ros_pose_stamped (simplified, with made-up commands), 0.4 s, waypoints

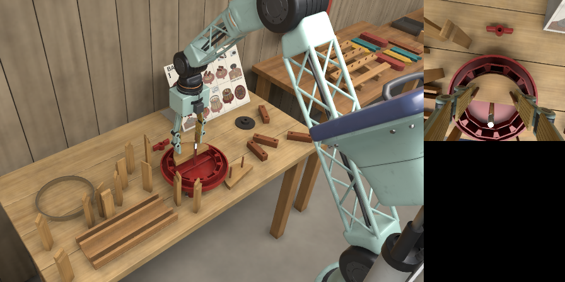R 793 -19 148, 0 0 -100, 0 -100 0, 87. Base. Camera -66 687 1096, 55 -53 -64, -66 -75 6
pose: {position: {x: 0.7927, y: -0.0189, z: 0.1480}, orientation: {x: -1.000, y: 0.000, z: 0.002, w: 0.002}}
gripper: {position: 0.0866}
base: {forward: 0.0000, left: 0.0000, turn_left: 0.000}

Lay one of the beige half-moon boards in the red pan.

pose: {position: {x: 0.7900, y: -0.0191, z: 0.1252}, orientation: {x: -1.000, y: 0.000, z: 0.001, w: 0.002}}
gripper: {position: 0.0769}
